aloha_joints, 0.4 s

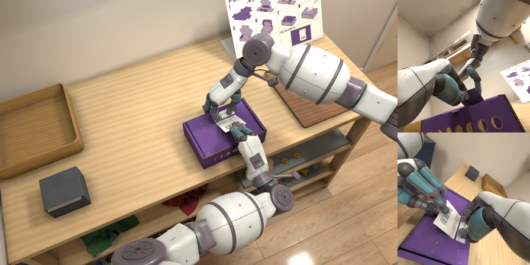R joints 72 15 -51 70 76 -75 -51, 778 59 897, 1 0 -100, 2 100 0, 20, tips 20 38 153, 30 78 154, 6 78 154. L joints 70 33 -103 103 121 97 -60, 694 55 914, 95 3 -31, -30 -17 -94, 0, tips 21 -50 153, 25 -67 155, 9 -55 83. Torso joints 514. Base. Camera 187 352 1808, 51 -17 -84, -39 -92 -5
[1.223, 0.577, -1.798, 1.800, 2.112, 1.690, -1.039, 0.00, 0.021, -0.050, 0.153, 0.025, -0.067, 0.155, 0.009, -0.055, 0.083, 1.261, 0.267, -0.895, 1.225, 1.318, -1.316, -0.894, 0.17, 0.020, 0.038, 0.153, 0.030, 0.078, 0.154, 0.006, 0.078, 0.154, 0.514, 0.000, 0.000, 0.000]

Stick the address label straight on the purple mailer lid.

[1.227, 0.576, -1.793, 1.792, 2.114, 1.682, -1.035, 0.00, 0.021, -0.050, 0.153, 0.025, -0.066, 0.154, 0.009, -0.054, 0.083, 1.248, 0.266, -0.890, 1.213, 1.325, -1.302, -0.913, 0.18, 0.024, 0.037, 0.154, 0.031, 0.079, 0.155, 0.006, 0.078, 0.155, 0.512, 0.000, 0.000, 0.000]
